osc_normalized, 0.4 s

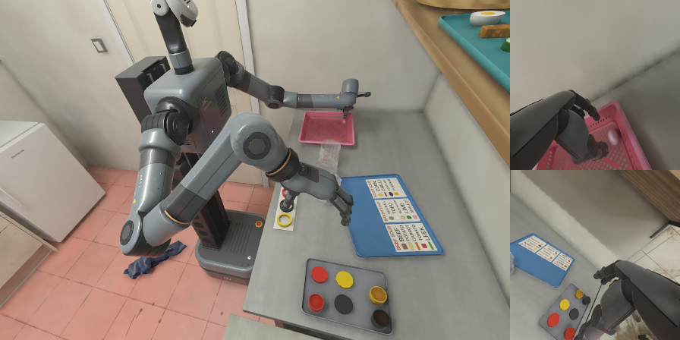R 500 -362 365, 1 0 -100, 100 8 1, 96, tips 17 -13 122, 29 106 123, 6 107 125, -18 107 121. L 603 518 70, 1 0 -100, 18 -98 0, 24, tips 17 -18 124, 26 -75 125, 6 -43 75, -13 -40 66. Base. Camera 503 -676 780, -27 67 -69, 96 25 -13

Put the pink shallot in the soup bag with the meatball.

[0.000, 0.000, 0.000, 0.000, 0.000, 0.000, -1.00, 0.000, 0.000, 0.000, 0.000, 0.000, 0.000, 0.000, 0.000, 0.000, 0.000, 0.000, 0.000, 0.020, 0.002, -0.252, 0.011, -0.002, 0.121, 0.50, 0.000, 0.000, 0.000, 0.000, 0.000, 0.000, 0.000, 0.000, 0.000, 0.000, 0.000, 0.000, 0.000, 0.000, 0.000]
